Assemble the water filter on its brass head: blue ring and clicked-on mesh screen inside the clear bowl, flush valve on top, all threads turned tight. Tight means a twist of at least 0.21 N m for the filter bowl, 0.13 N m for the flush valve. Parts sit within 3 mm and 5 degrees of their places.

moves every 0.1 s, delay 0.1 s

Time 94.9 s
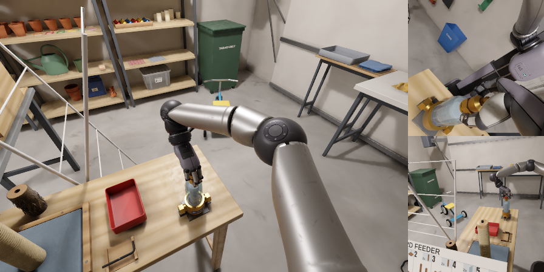C541 R492616337500600499544500410034t513516605i520562605m505563605r492534555e534557311

hold
hold
R499499499500500500500
Re497496499
Re492488496
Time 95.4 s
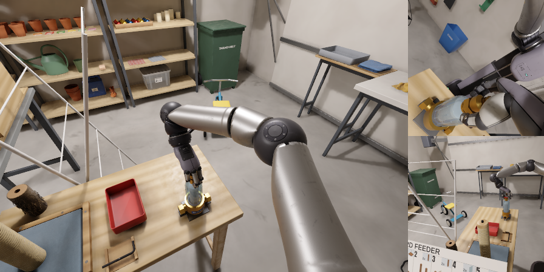C541 R492616337500600500544500410034t513516605i520562605m505563605r492534555e534557312

Re485480493
Re482476490
Re479475488
Re477477487
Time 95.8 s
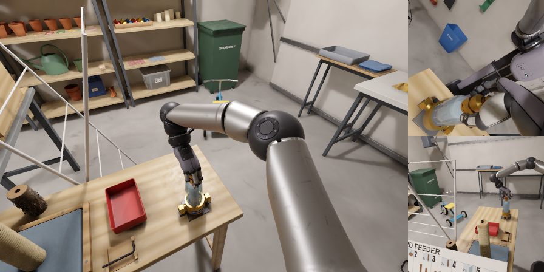C541 R492616337500600499544500410034t513516605i520562605m505563605r492534555e529550309

Re475479486
Re473482485
Rt500504500i500497500m500498500e472485485
Rt500506500i500495500m500490500
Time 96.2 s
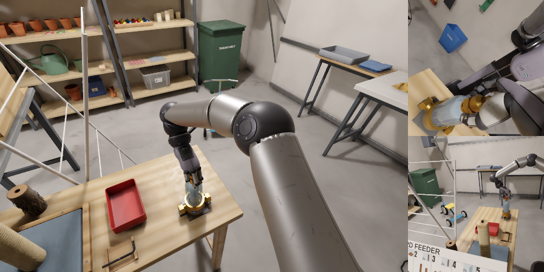C541 R492616337500600499544500410033t513517605i520562605m505563605r492534555e521543304

Rt500506500i500495500
Rt500506500i500494500m500495500
R500500500500501500500t500505499i499497499m500498499
Rt502520493i498490497m500491496r500500498
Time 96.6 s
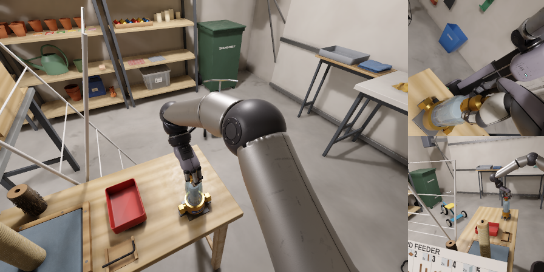C541 R492616337500600500544500410024t513521605i520558606m505557606r492534555e518542303

R500500500500502500500t504533485i498484494m499484492
R500499499500509500500t504535483i498481494m499482492r500500497e501499500
R500499499500520500500t504535482i498481493m499482491
R499499499500538500500t504533484m499482492r500500498
